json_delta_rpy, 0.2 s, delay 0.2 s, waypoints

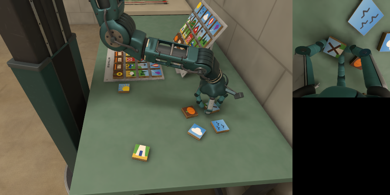R 472 53 836, 3 2 -100, -86 -51 -4, 42, tips 0 -52 154, 15 9 152, -16 9 152. Base. Camera 338 -499 1378, -14 71 -69, 98 21 1

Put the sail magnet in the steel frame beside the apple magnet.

{"arm": {"position": {"x": 0.0, "y": 0.0, "z": 30.0}, "grip": 0.18, "thumb": {"thumb_x": 0.0, "thumb_y": 5.4, "thumb_z": -0.2}, "index": {"index_x": -0.7, "index_y": -0.7, "index_z": -0.3}, "middle": {"middle_x": 0.9, "middle_y": -1.0, "middle_z": -0.2}}}
